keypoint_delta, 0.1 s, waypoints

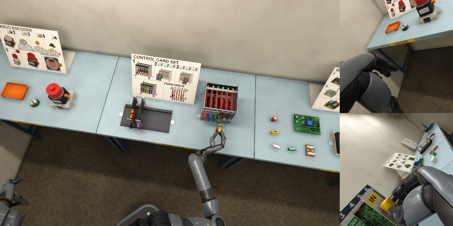R 285 1260 391, 21 -8 97, 97 -8 -22, 5, tips 17 35 123, 24 57 124, 6 56 124, -13 55 120. L -716 1135 55, 0 100 0, 55 0 -83, 96, tips 17 13 122, 29 -106 123, 6 -107 125, -18 -107 121. Base. Camera 1368, 0 93 38, 100 0 0

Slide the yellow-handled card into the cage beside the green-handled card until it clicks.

R509500556503498499494499501t507545472i497469482m500483490r500494498 L500500500 B500500501
